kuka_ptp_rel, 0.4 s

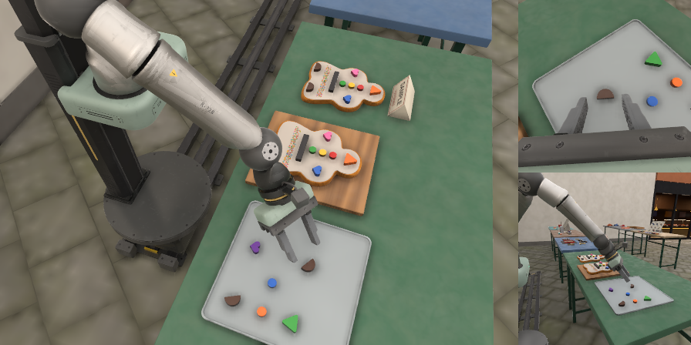R joints 59 48 42 104 -103 27 -91, 610 -322 57, 51 -35 -79, -56 -83 0, 50. Torso joints 447. Camera 624 -662 783, -17 55 -82, 95 31 1

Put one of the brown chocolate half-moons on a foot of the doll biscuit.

PTP_REL {A1 -0.17, A2 0.56, A3 -0.26, A4 -0.43, A5 -0.49, A6 -0.06, A7 0.21}
